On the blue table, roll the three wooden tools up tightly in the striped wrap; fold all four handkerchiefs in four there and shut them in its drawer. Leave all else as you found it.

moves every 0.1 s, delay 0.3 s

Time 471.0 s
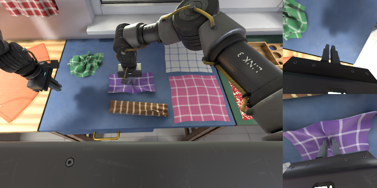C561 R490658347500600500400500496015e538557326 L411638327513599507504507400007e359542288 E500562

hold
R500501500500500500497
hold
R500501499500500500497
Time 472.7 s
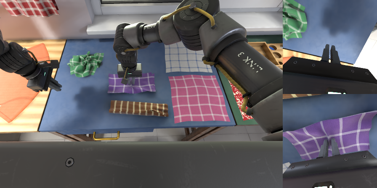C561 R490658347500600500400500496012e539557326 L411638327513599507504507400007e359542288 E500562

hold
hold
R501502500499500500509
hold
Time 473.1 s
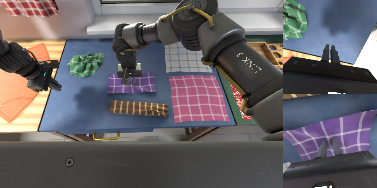C561 R490658347500600500400500496019e538557326 L411638327513599507504507400007e359542288 E500562

hold
hold
hold
hold
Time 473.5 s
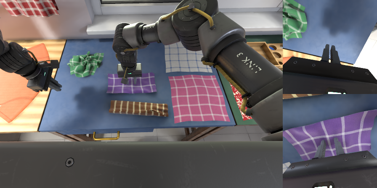C561 R490658347500600499400500496028e538557326 L411638327513599507504507400007e359542288 E500562

R500502500500500500507
hold
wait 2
R500502499500500500505
hold
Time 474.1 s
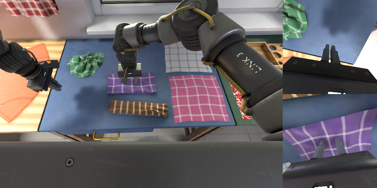C561 R490658348500600499400500496034e538557326 L411638327513599507504507400007e359542288 E500562

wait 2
R500503500
hold
R500504499
R500505499
hold
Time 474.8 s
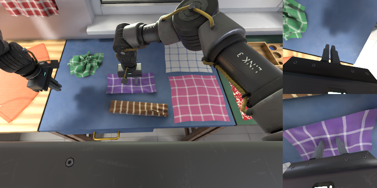C561 R490658348500600500400500496039e538557326 L411638327513599507504507400007e359542288 E500562

hold
R500505499500500500497
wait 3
R500505500500500500495
hold
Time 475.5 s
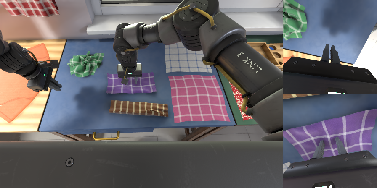C561 R490658348500600500400500496036e538557326 L411638327513599507504507400007e359542288 E500562

hold
hold
R500505500499500500495
hold
hold
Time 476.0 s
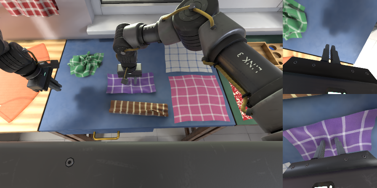C561 R490658348500600500400500496032e538557326 L411638327513599507504507400007e359542288 E500562

hold
R501505500500500500496
hold
hold
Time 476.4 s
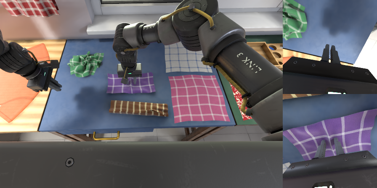C561 R490658348500600499400500496027e538557326 L411638327513599507504507400007e359542288 E500562

hold
R501505499500499500495
hold
hold
hold
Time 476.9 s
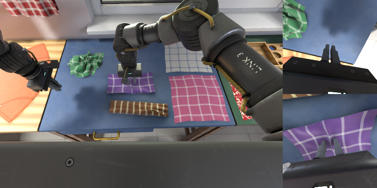C561 R490658348500600500400500496020e538557326 L411638327513599507504507400007e359542288 E500562

R500505500500500500495
hold
hold
hold
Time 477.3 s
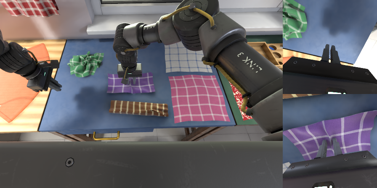C561 R490658348500600500400500495016e538557326 L411638327513599507504507400007e359542288 E500562

R500505500500500500495
hold
hold
hold
R501505499499500500495
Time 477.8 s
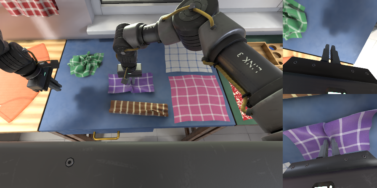C561 R490658348500600500400500496012e538557326 L411638327513599507504507400007e359542288 E500562

hold
R501505499500500500497
hold
L501500500
hold
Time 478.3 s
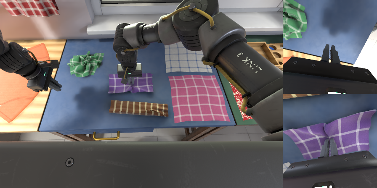C561 R490658348500600500400500496006e538557326 L411638327513599507504507400007e359542288 E500562

R501505500499500499497
hold
R501505499500500500500
hold
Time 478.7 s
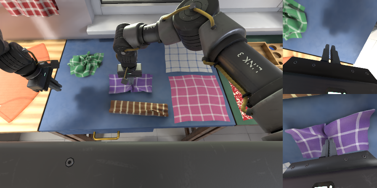C561 R490658348500600500400500496002e538557326 L411638327513599507504507400007e359542288 E500562

L500500501
R501504500
R501501500
R501497499
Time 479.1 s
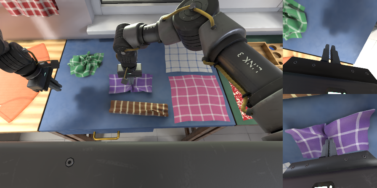C561 R490658348500600500400500496002e538557326 L411638327513599507504507400007e359542288 E500562

R501492500
R500488500
R500487499
R500486499
R500487500
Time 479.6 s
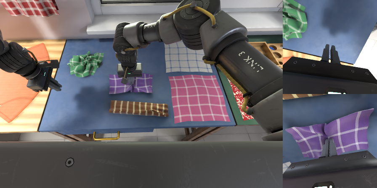C561 R490657347500600500400500496002e539556326 L411637327513599507504507400007e359542287 E500562

R500488500
R500490500
R501492501
R501496500
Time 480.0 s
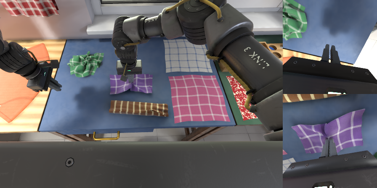C561 R490652347500600500400500496002e540552327 L411637327513599507504507400007e359542288 E500562

hold
hold
hold
R500496500
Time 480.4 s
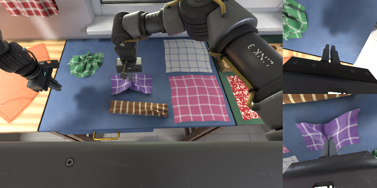C561 R490649347500600500400500496002e540550327 L411637327513599507504507400007e359542288 E500562

R500492500
R500489500
R500488499
R500486500
R500486500
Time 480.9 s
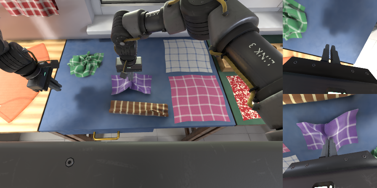C561 R490647347500600500400500496002e541548327 L411638327513599507504507400007e359542288 E500562

R500486500
R500487500
R500490500
R500493500
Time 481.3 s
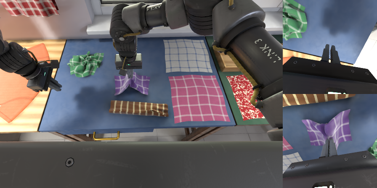C561 R490642347500600500400500496002e542545327 L411638327513599507504507400007e359542288 E500562

R500496500
hold
hold
hold
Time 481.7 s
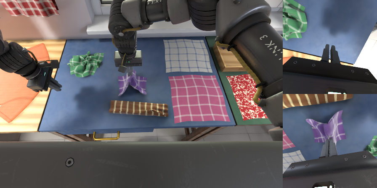C561 R490638347500600500400500496002e542542327 L411638327513599507504507400007e359542288 E500562

hold
R500495499
R500489499
R500485500
R500484500
R499484500
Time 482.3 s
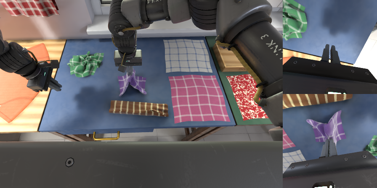C561 R490637347500600500400500496002e542541327 L411638327513599507504507400007e359542287 E500562

R498485500
R497488500
R495489500
R493491499
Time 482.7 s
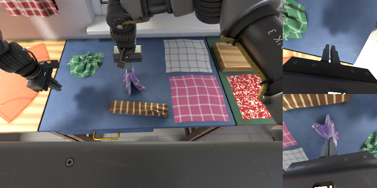C561 R490631347500600500400500496002e543537327 L411638327513599507504507400007e359542288 E500562

R491492499
R492493499
R493494500
R496497500
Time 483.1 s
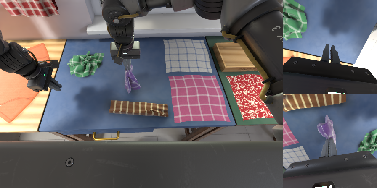C561 R488626347500600500400500496002e541534326 L411638327513599507504507400007e359542288 E500562

hold
hold
hold
hold
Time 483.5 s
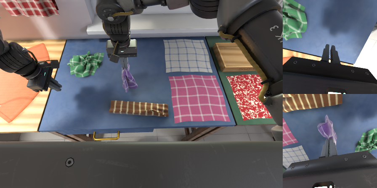C561 R485624347500600500400500496002e539533325 L411638327513599507504507400007e359542288 E500562

hold
hold
hold
hold
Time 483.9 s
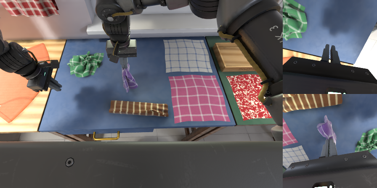C561 R485624347500600500400500496002e539533325 L411638327513599507504507400007e359542288 E500562

hold
hold
hold
hold
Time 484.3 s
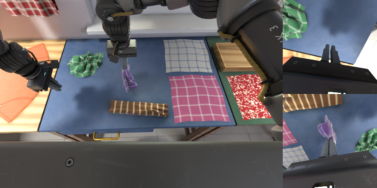C561 R485624347500600500400500496002e539533325 L411638327513599507504507400007e359542288 E500562

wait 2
R503498503500495500500
R506498506500490500500
R508497508501487499500
R509497508501486499500
R510496509501484499500
R511497510501482500500
R511497511502481500500
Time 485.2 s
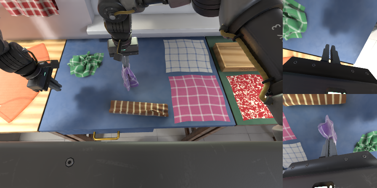C561 R487624349500600500401500485002e539532325 L411638327513599507504507400007e359542288 E500562

R511497511502481500500e506489499
R511497511501481500500
R511497511501481499500
R511497512501481499500
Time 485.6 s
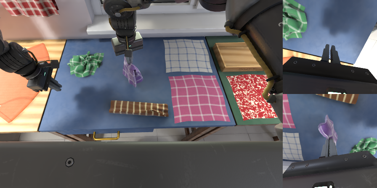C561 R491623353500600502408501462002e542529325 L411638327513599507504507400007e359542288 E500562

R511498512502482499500
R511499512502482500500
R511500512502481499500e506498501
R511500514501480499500e506502502
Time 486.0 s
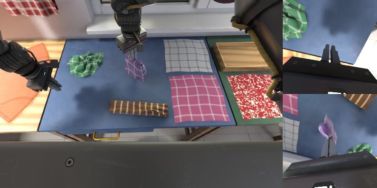C561 R495621357501600504421503439002e543525325 L411637327513599507504507400007e359541287 E500562

R512500515501480498500e505503502
R512500515502480498500e507505503
R512500515502480498500e507505503
R512500515502480498500
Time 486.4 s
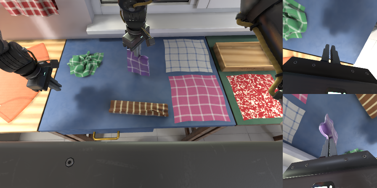C561 R499621362500600506439505421002e546524325 L411637327513599507504507400007e359541288 E500562

R512499515502480498500
R510500514502481498500e506501501
R509500513502482499500e507505503
R508501510501485499500e507506503
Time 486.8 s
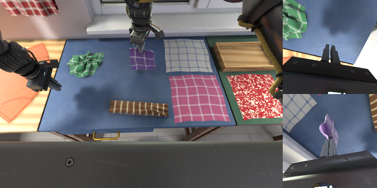C561 R504621369501600509463508407002e548526326 L411637327513599507504507400007e359541287 E500562

R508501508501487499500e507506503
R506501505501490499500
R504501503501492499500
R502501501501494499500
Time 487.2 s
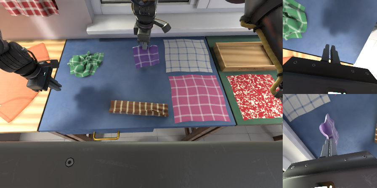C561 R508621374500599511487511401002e551527327 L411637327513599507504507400007e359541287 E500562

R502502499501496500500
R502503498501497500500
R502503499501497500500
R501504498
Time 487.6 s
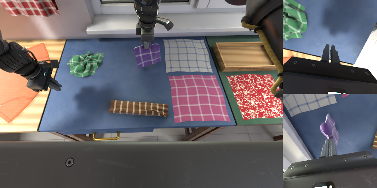C561 R510622375500599512499512401002e552528327 L411637327513599507504507400007e359542287 E500562

R500505496501498500500
R500506494502499500500
R500506492
R501507490501500500500
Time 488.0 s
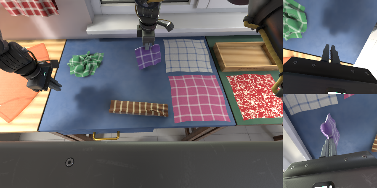C561 R510623375500599514503514401002e553528327 L411637327513599507504507400007e359542287 E500562

R501507489501500500500
R501507488502500500500
R500507488502500500500
R500507488502500500500
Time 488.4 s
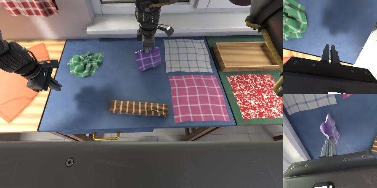C561 R510626372500599516504516401002e555529328 L411637327513599507504507400007e359542287 E500562

R501507488502500500500
R501507488502500500500
R501508487502500500500
R501508487502500500500
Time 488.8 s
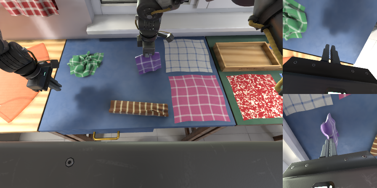C561 R510629367500598518504518402002e557529328 L411637327513599507504507400007e359541287 E500562

R501508487503500500500
R500509487
R500510486503499500500
R501510486
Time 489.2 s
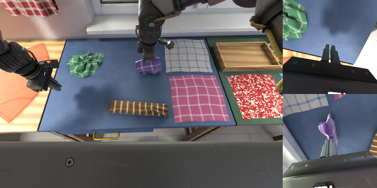C561 R511632362500598521504521402002e559530329 L411637327513599507504507400007e359541287 E500562

R501511486503500501500
R501511487
R501512486503500500500
R501511487
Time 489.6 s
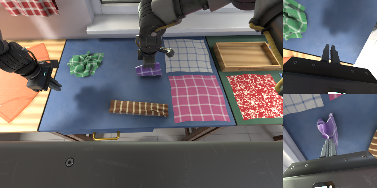C561 R511635357499597525505525403002e560532329 L411637327513599507504507400007e359541287 E500562

R501512486503500500500
R501511487503500500500
R501512486503500500500
R500512487502500500500
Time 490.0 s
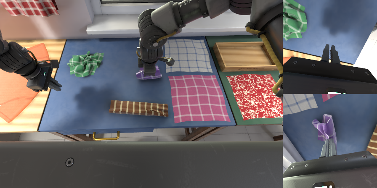C561 R511640352499596528504528404002e559535329 L411637327513599507504507400007e359541287 E500562

R500512487502500500500
R501512488503500500500
R501512488503500500500
R501511488
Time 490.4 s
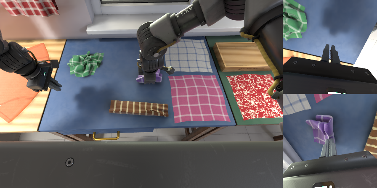C561 R511645346499595532504532405002e558538330 L411637327513599507504507400007e359541288 E500562

R501510488502500500500
R501510489e499516501
R500510489e501518501
R501510489501500500500
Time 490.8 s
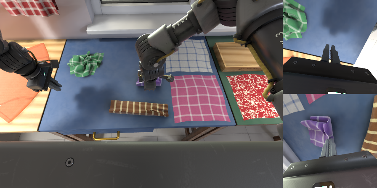C561 R512649342499594535504535406002e556542330 L411637327513599507504507400007e359541287 E500562

R501508491
R501507492501500500500
R500506493
hold
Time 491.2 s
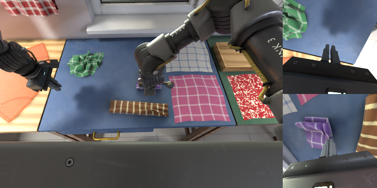C561 R512653337499593536504536407002e555548330 L411637327513599507504507400007e359541287 E500562

hold
hold
hold
hold
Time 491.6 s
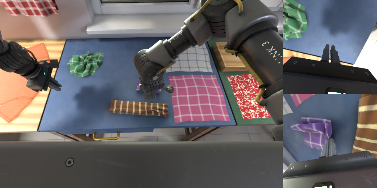C561 R512655335499593537504537407002e554550330 L411637327513599507504507400007e359541287 E500562

hold
R500500500500500500510
R500500499
R500499499
R500499499500500500506
R500498499
R500497498
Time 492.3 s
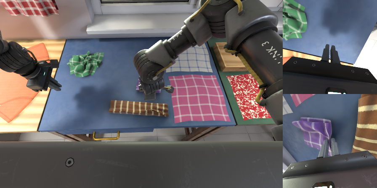C561 R512655334499593537504537407012e554550330 L411637327513599507504507400007e359541287 E500562

R501494497
R501492495499500500500
R501489494498500500500
R500487493497500500503
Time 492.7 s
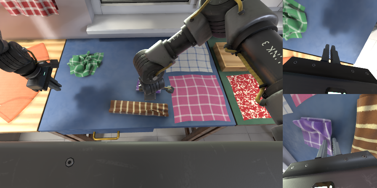C561 R512655334499593537504537407018e553550330 L411637327513599507504507400007e359541287 E500562

R500485493496500500500
R501485494496501500500
R503486497496505501500
R506488499497511503497
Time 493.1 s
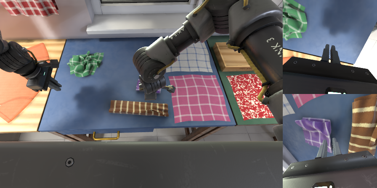C561 R512651332499594535504535406018e554546330 L411637327513599507504507400007e359541287 E500562

R509489500497516504500
R511491501498518505500
R511492501498519505500
R511493501498520505500
